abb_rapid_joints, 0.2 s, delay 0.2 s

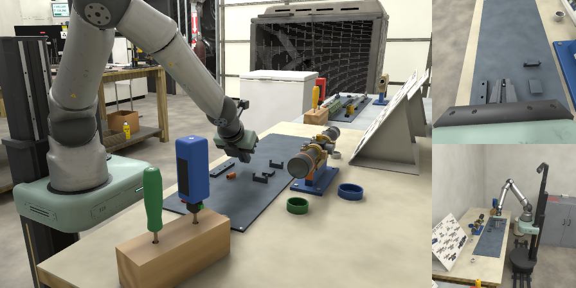R joints 27 42 64 130 3 11 -71, 375 314 38, -3 65 -76, 100 4 0, 8. Torso joints 470. Base. Camera 791 -551 378, -49 82 -30, 86 51 -2
MoveAbsJ [26.8,41.9,64.0,130.0,3.2,10.8,-71.3], vmax, fine, tool0;
g_MoveTo 7.8;
Set_torso [469.5];
Set_base [0.0,0.0,0.0];

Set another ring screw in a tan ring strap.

MoveAbsJ [28.3,40.7,65.8,129.7,3.8,12.5,-70.8], vmax, fine, tool0;
g_MoveTo 0.0;
